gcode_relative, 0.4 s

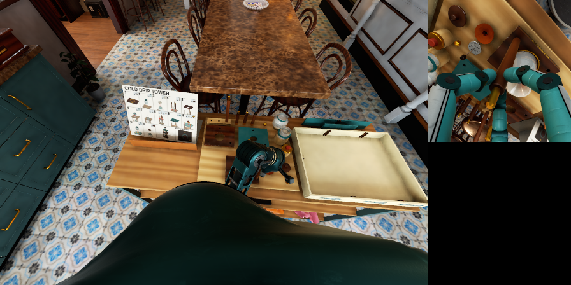R 312 -270 219, 19 -21 -96, 10 98 -19, 14, tips 0 -14 150, 13 8 151, -14 8 151. Base. Head -11 59. Camera 97 -13 824, 51 -10 -85, -19 -98 0

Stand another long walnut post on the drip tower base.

G91 G1 X0.0 Y-0.1 Z-11.6 A0.0 B0.0 C0.0 S18.9
M100 (index) -0.2 1.3 0.3
